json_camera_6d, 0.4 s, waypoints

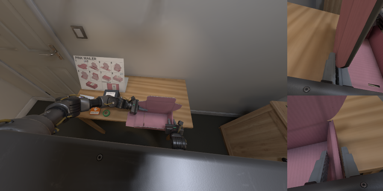R 207 190 753, 8 -37 93, 100 8 -5, 26. L 18 111 790, 93 27 25, -10 83 -54, 2. Base. Head 6 57. Camera 1557, 0 -55 -84
{"right": {"position": [0.207, 0.190, 0.753], "rotation": [0.057, -0.925, -0.375, 0.995, 0.082, -0.053], "gripper": 0.026}, "left": {"position": [0.018, 0.111, 0.790], "rotation": [0.358, -0.479, -0.801, -0.099, 0.834, -0.543], "gripper": 0.002}, "base": [0.000, 0.000, 0.000], "head": [0.103, 0.995]}

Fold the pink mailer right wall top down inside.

{"right": {"position": [0.208, 0.191, 0.752], "rotation": [0.072, -0.961, -0.267, 0.994, 0.090, -0.058], "gripper": 0.000}, "left": {"position": [0.017, 0.112, 0.792], "rotation": [0.371, -0.473, -0.799, -0.103, 0.835, -0.541], "gripper": 0.000}, "base": [0.000, 0.000, 0.000], "head": [0.100, 0.994]}
